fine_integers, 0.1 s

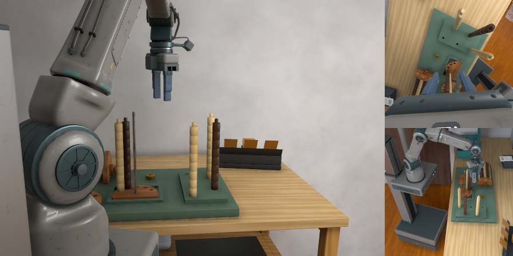R 586 -40 310, 1 0 -100, -74 -68 -1, 50. Base. Camera -384 -264 431, 97 13 -21, 14 -99 1
58608,-4017,31018,-28706,12629,-113,4976,0,0,0

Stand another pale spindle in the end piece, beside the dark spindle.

60672,-8805,31007,-28010,14116,-116,4976,-8,0,0
